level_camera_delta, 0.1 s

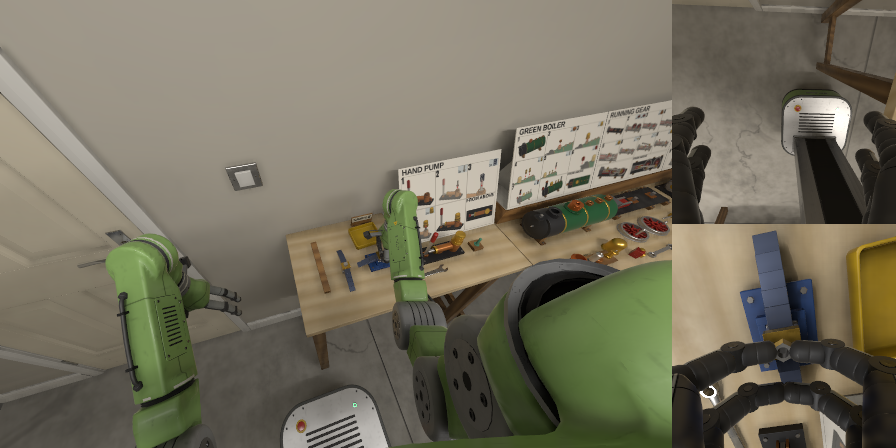R 177 727 465, 0 100 1, -14 -1 99, 8, tips 19 -12 130, 18 12 130, -18 6 130, -18 -6 130. L -322 603 210, 0 100 0, 95 0 30, 126, tips 18 74 147, 18 -74 147, -18 -74 147, -18 74 147. Base. Camera 776, 0 77 64, 100 0 0

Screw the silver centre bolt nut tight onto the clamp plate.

R498502491500554500492t500507497i500488494m500489493r500511494 L500500500 B500500500
